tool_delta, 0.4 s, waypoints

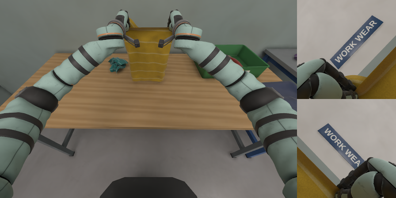R 97 182 572, -6 59 81, -4 -81 58, 0, tips 13 31 106, 19 41 105, 7 42 105. L -94 183 573, 6 59 80, -4 81 -59, 0, tips 14 -31 105, 18 -42 105, 5 -41 105. Base. Head 0 42. Camera 543, 0 77 63, 100 0 0

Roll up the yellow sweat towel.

R503441503509500499500t503529486i497482490m497490494 L502562500492500500500t501474489i498517492m500507496 B500500500 E500500
